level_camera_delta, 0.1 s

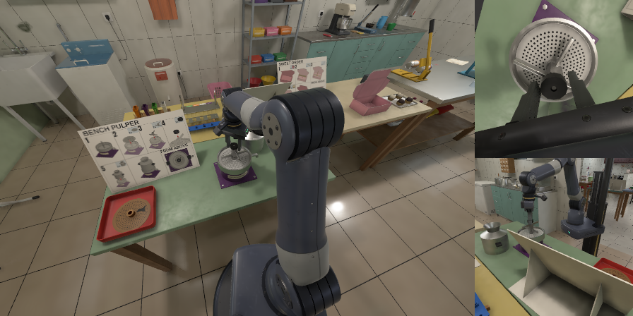R -14 491 505, 0 100 2, -92 -1 40, 43. Camera 675, 0 75 66, 100 0 0

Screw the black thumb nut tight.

R499500501500452499500
